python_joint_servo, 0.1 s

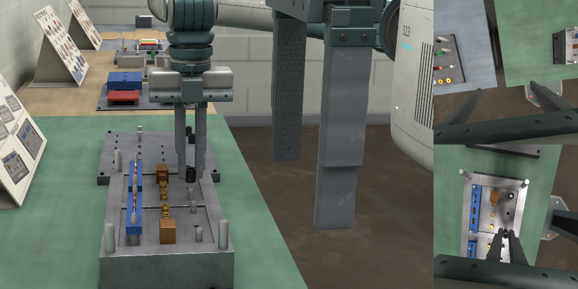R joints 95 21 -88 115 -84 91 5, 490 -24 96, 0 -1 -100, -100 1 0, 16. L joints 127 76 -97 108 -72 115 -145, 446 504 277, 0 0 -100, 0 -100 0, 128. Torso joints 665. Base. Camera 570 937 435, -12 -95 -29, -99 12 1
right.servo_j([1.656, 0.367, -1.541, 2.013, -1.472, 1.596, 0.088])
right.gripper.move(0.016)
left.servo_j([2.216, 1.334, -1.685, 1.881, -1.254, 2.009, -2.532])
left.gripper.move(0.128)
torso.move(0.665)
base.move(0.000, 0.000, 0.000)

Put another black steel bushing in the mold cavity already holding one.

right.servo_j([1.648, 0.365, -1.546, 2.014, -1.484, 1.590, 0.090])
right.gripper.move(0.000)
